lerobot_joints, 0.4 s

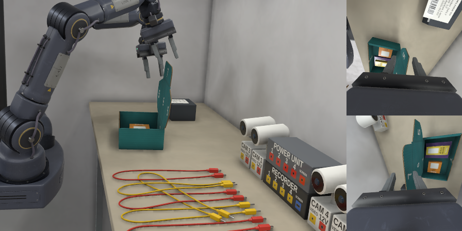R joints -37 31 5 54 -34 89 -49, 528 -24 304, 41 -1 -91, -91 9 -41, 48. L joints 7 23 31 69 -23 85 -61, 521 169 215, 16 -19 -97, 98 14 14, 45. Torso joints 403. Base. Camera 234 -1405 466, 22 94 -25, 97 -21 7
{"right_j1.pos": -36.6, "right_j2.pos": 30.8, "right_j3.pos": 5.3, "right_j4.pos": 54.2, "right_j5.pos": -33.6, "right_j6.pos": 88.6, "right_j7.pos": -49.5, "right_grip.pos": 43, "left_j1.pos": 6.6, "left_j2.pos": 23.3, "left_j3.pos": 31.0, "left_j4.pos": 69.5, "left_j5.pos": -23.4, "left_j6.pos": 84.6, "left_j7.pos": -61.5, "left_grip.pos": 41, "t1.pos": 403.0, "forward.pos": 0.0, "left.pos": 0.0, "turn_left.pos": 0.0}

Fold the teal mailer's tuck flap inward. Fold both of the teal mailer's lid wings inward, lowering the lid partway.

{"right_j1.pos": -39.9, "right_j2.pos": 33.7, "right_j3.pos": 4.6, "right_j4.pos": 52.5, "right_j5.pos": -36.9, "right_j6.pos": 87.6, "right_j7.pos": -46.9, "right_grip.pos": 46, "left_j1.pos": 6.3, "left_j2.pos": 27.2, "left_j3.pos": 32.0, "left_j4.pos": 63.8, "left_j5.pos": -24.6, "left_j6.pos": 87.1, "left_j7.pos": -69.8, "left_grip.pos": 41, "t1.pos": 403.0, "forward.pos": 0.0, "left.pos": 0.1, "turn_left.pos": 0.0}
